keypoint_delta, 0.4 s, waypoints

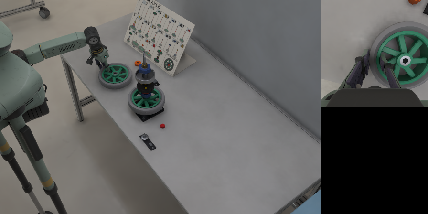R -303 1300 1439, 13 98 17, 79 0 -61, 26. Base. Camera 1334, 0 75 66, 100 0 0

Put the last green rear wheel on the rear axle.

R528357471515499493496499498 B500500500
